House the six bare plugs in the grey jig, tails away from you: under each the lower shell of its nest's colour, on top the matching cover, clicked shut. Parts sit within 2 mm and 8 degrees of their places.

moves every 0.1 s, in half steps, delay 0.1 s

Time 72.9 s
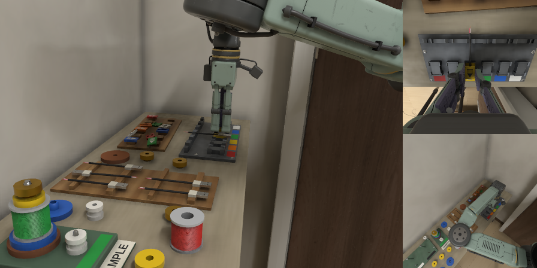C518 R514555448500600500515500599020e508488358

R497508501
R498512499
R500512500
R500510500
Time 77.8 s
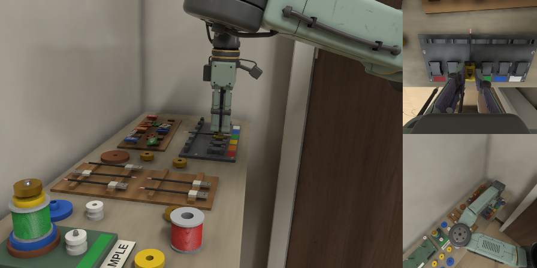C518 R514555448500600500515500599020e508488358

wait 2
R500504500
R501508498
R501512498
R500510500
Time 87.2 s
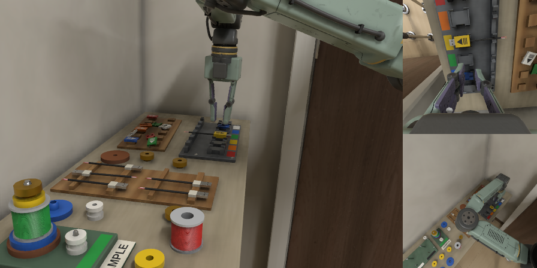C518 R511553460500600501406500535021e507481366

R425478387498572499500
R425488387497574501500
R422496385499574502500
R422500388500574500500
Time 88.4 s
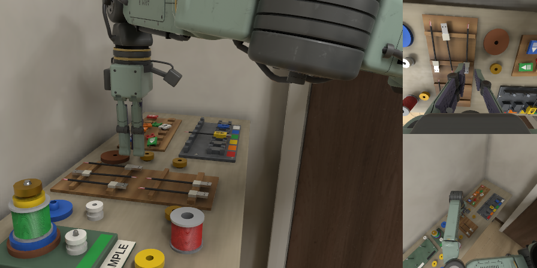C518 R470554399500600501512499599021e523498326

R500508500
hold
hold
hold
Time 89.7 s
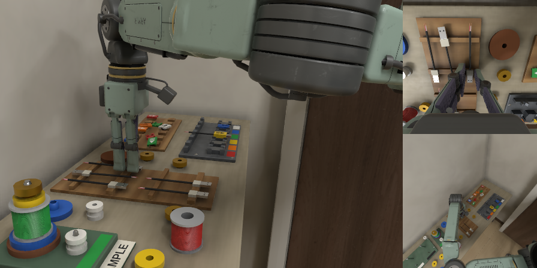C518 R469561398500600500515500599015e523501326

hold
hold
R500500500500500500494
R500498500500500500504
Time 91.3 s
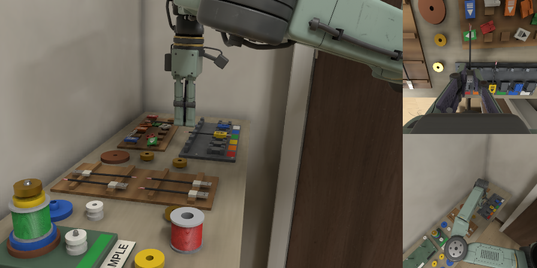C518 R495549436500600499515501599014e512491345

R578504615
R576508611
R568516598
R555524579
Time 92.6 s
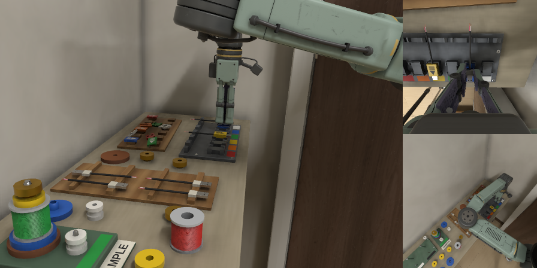C518 R518557469500600500515500599014e503492379

R500510500
R500510500
hold
R500504500
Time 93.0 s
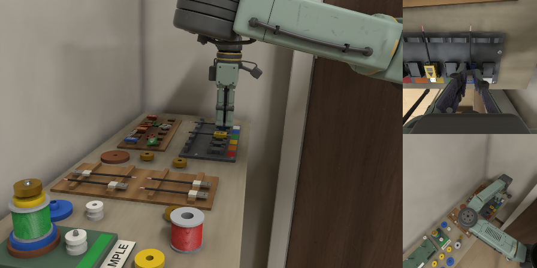C518 R518558469500600500515500599014e503492380

hold
hold
R501500498500500500510
R501500498500500500506
R500500500
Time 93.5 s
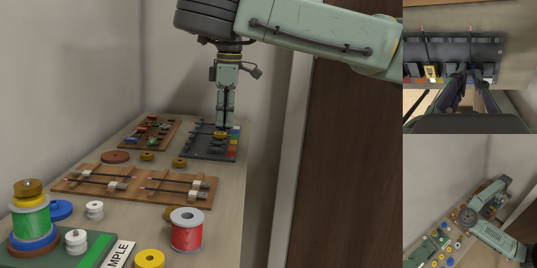C518 R518558468500600500515500599017e503492380

hold
hold
R500492500
R497482498500500500506
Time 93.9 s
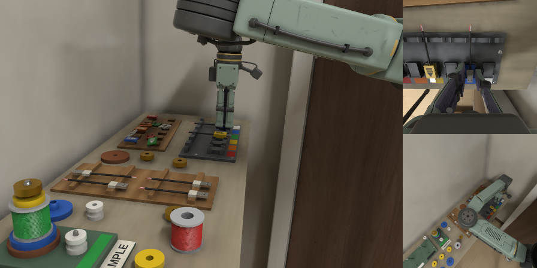C518 R518558469500600500515500599021e503492380

R477476487
R454474475500498500500
R426470459
R409468449500496500500
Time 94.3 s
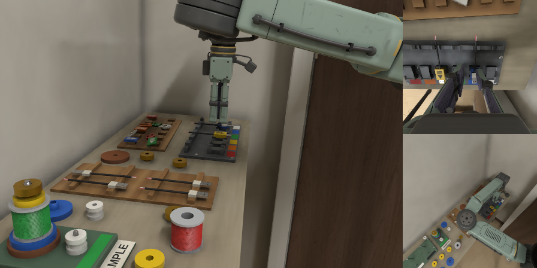C518 R512554465500600500514500599026e503491376

R397476441
R395488442500496500500
R395496442
R395502442500496500500
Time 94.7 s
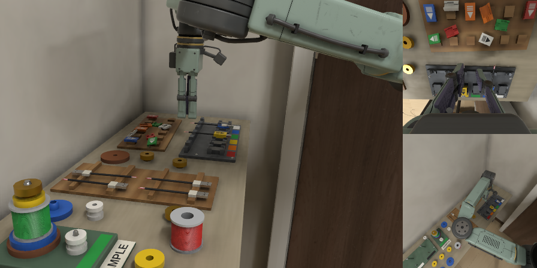C518 R488549452501600500512500599026e505491363

R396514443
R401528443499496502500
R414532452
R433526463
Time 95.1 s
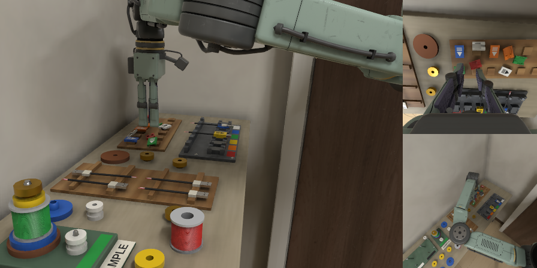C518 R470553442501600500510500600026e506494359

R457518478
R477514487
R492508497
hold
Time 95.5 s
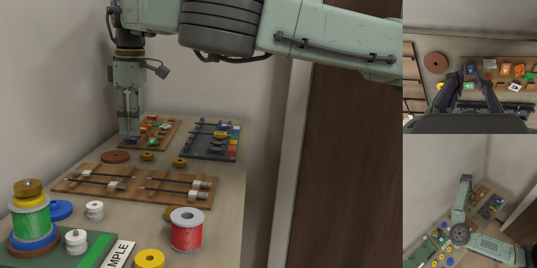C518 R462557438500600500510500600026e506497358

hold
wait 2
R500514500
R500526500
R500526500
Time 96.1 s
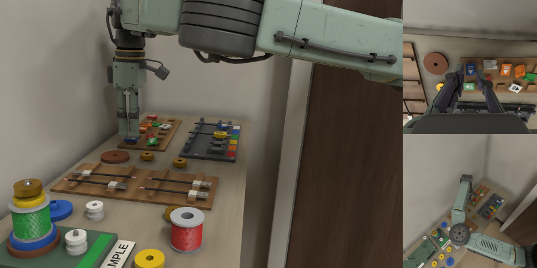C518 R462557438500600500510500600026e506497359

R500512500500500500487
hold
hold
hold
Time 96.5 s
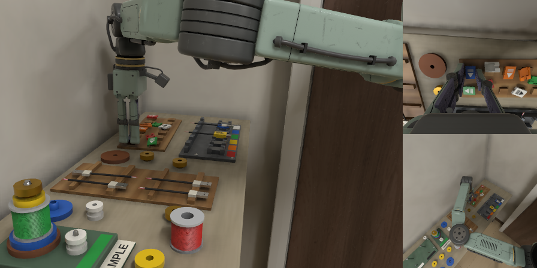C518 R462561438500600500510500600021e506499358

hold
hold
R499500502500500500490
hold
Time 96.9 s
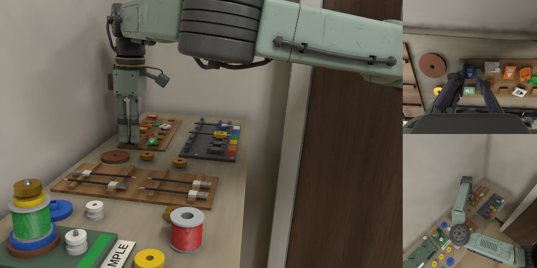C518 R462561438500600500510500600021e506499359

R500498500
R501492498
R504480501
R523468513
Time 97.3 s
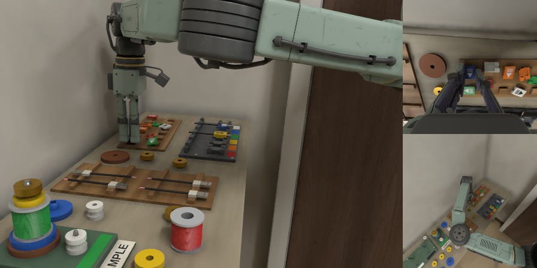C518 R462560438500600500510500600020e506498358

R547460527
R580458546500502500500
R603460559500504500500
R619474568
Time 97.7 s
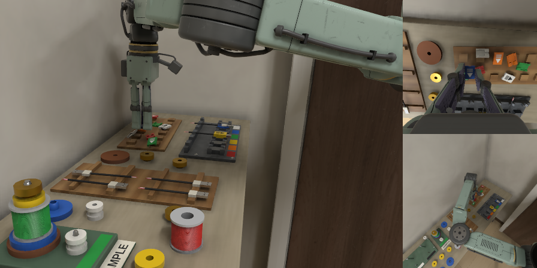C518 R474552444499600500510500599020e506493360

R625488572499504497500
R623506568499504497500
R619516568501504498500
R612524563501504498500
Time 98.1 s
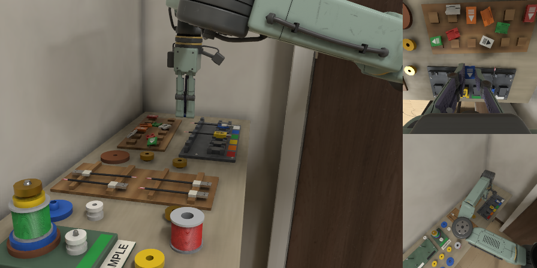C518 R499550458500600500513500599020e504490370

R593526552
R564522537501502498500
R540514523
R518506510
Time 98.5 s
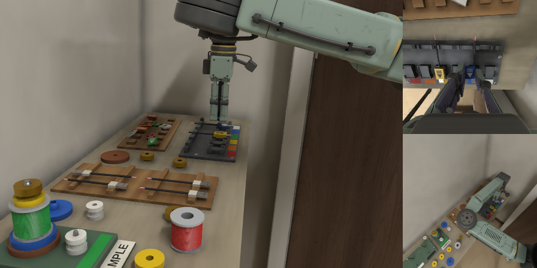C518 R516555468500600500515500599020e503491379

R505502503
hold
R500500500
hold
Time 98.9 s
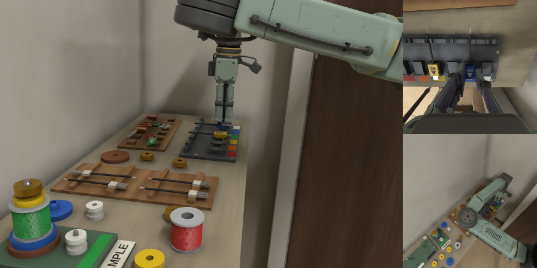C518 R517555469500600500515500599020e503491379

R500504500
R500508500
R502512501
R500512500
R500510500
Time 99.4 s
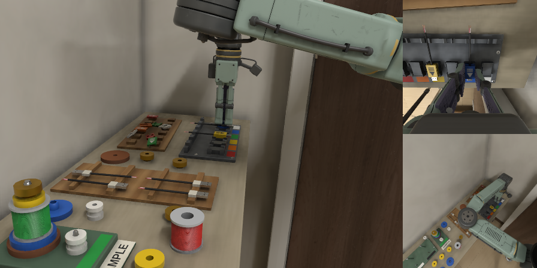C518 R517557469500600500515500599020e503492379

R500508500
hold
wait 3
R500510500
R500516500
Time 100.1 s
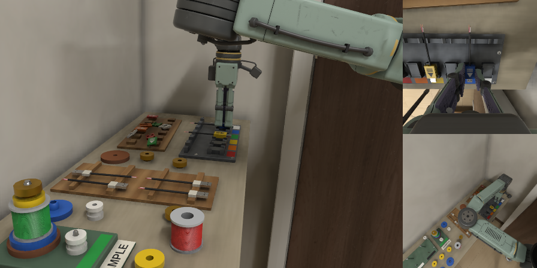C518 R517558469500600500515500599020e503492380

R500522500
R500526500
R500526500
hold
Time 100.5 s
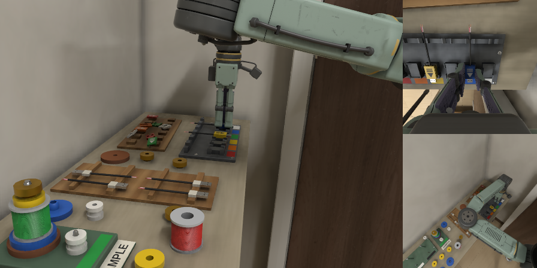C518 R517558469500600500515500599020e503493380

hold
R500516500
R500508500
R500504500
R500500500500500500510
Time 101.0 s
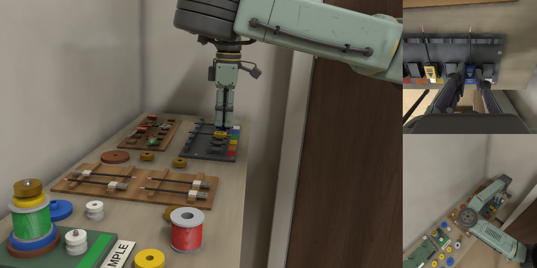C518 R517558469500600500515500599020e503492379

R500498500500500500506
hold
hold
hold
R500492500
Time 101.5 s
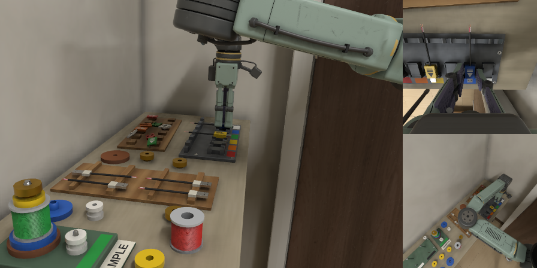C518 R517558469500600500515500599027e503492379

R497484501500498500509
R481476499500480500500
R461476500500458500500
R441472501500434500500
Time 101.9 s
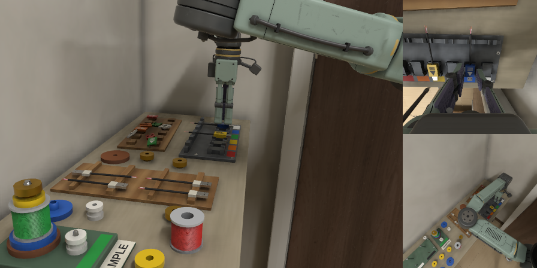C518 R515555469500600500506500600027e503490379

R427470500500418500500
R418478499500408500500
R418490499500408500500
R418498499500408500500
